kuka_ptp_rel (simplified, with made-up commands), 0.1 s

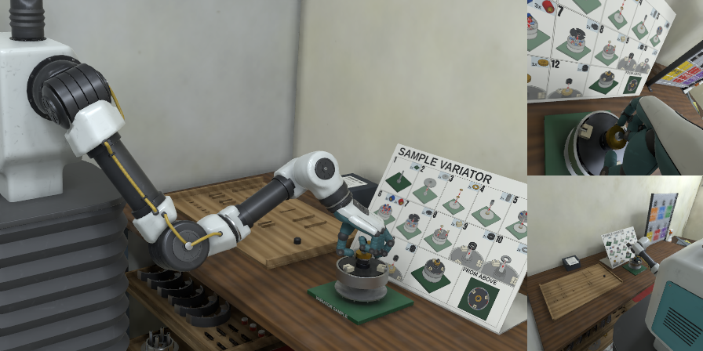R joints 22 23 93 -2 -84 39, 521 -438 96, 2 -2 -100, 75 -66 3, 25, tips 17 19 107, 16 74 108, 7 44 72, -10 41 64, -21 40 57. Torso joints 398. Base. Camera -521 -1460 761, 57 76 -32, 81 -59 4

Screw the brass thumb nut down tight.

PTP_REL {A1 -0.80, A2 3.99, A3 0.14, A4 10.44, A5 3.04, A6 -8.94}
GRIP(24.0)
